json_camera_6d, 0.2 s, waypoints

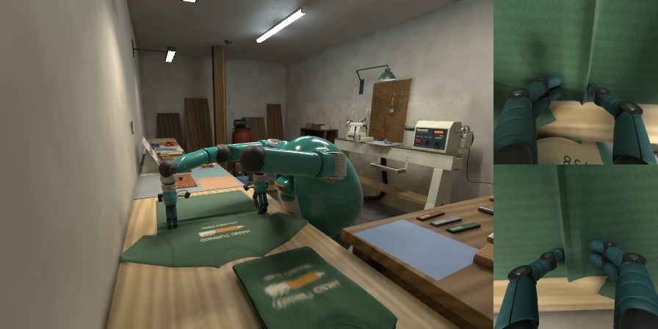R -319 247 1004, 0 98 21, 36 20 -91, 39, tips 0 -27 146, 12 29 146, -12 29 147. L 60 214 1147, 0 98 22, -37 -20 91, 38, tips 0 26 145, 12 -29 147, -12 -29 147. Base. Camera 474, 0 -98 -21
{"right": {"position": [-0.319, 0.247, 1.004], "rotation": [0.933, -0.075, 0.352, 0.360, 0.197, -0.912], "gripper": 0.039, "thumb": [0.000, -0.027, 0.146], "index": [0.012, 0.029, 0.146], "middle": [-0.012, 0.029, 0.147]}, "left": {"position": [0.060, 0.214, 1.147], "rotation": [-0.930, 0.079, -0.359, -0.368, -0.201, 0.908], "gripper": 0.038, "thumb": [0.000, 0.026, 0.145], "index": [0.012, -0.029, 0.147], "middle": [-0.012, -0.029, 0.147]}, "base": [0.000, 0.000, 0.000]}

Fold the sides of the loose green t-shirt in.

{"right": {"position": [-0.319, 0.250, 1.006], "rotation": [0.933, -0.078, 0.351, 0.359, 0.204, -0.911], "gripper": 0.030, "thumb": [0.000, -0.022, 0.146], "index": [0.012, 0.024, 0.146], "middle": [-0.012, 0.024, 0.147]}, "left": {"position": [0.060, 0.216, 1.148], "rotation": [-0.930, 0.080, -0.358, -0.367, -0.205, 0.907], "gripper": 0.029, "thumb": [0.000, 0.021, 0.145], "index": [0.012, -0.024, 0.147], "middle": [-0.012, -0.024, 0.147]}, "base": [0.000, 0.000, 0.000]}
